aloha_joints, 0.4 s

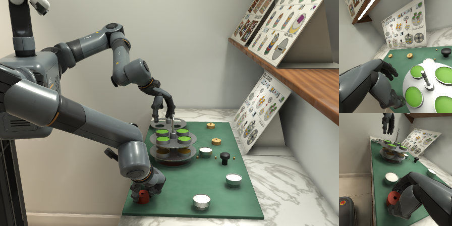R joints 86 109 -113 127 134 -30 -36, 401 -290 34, -22 26 -94, 76 64 0, 33, tips 17 21 123, 26 71 124, 6 71 124, -13 40 64. L joints 102 52 -95 127 70 -91 137, 512 47 161, 3 -6 -100, -77 -64 1, 56, tips 16 -10 124, 27 -83 125, 6 -83 125, -13 -40 63. Torso joints 653. Base. Camera 344 -1139 561, 15 94 -31, 99 -16 0
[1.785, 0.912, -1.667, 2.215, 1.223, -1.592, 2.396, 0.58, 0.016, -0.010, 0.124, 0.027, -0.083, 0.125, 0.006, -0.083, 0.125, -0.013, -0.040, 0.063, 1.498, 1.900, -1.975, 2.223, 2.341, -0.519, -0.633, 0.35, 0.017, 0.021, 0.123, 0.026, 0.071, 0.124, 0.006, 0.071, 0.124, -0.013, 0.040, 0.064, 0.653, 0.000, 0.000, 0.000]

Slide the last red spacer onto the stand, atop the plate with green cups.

[1.670, 1.360, -1.780, 2.373, 0.899, -1.197, 2.026, 0.58, 0.016, -0.011, 0.124, 0.027, -0.083, 0.125, 0.006, -0.083, 0.125, -0.013, -0.040, 0.066, 1.542, 1.999, -1.882, 2.360, 2.143, -0.539, -0.281, 0.19, 0.018, 0.034, 0.120, 0.026, 0.065, 0.122, 0.006, 0.064, 0.122, -0.013, 0.040, 0.060, 0.651, 0.000, 0.000, 0.000]
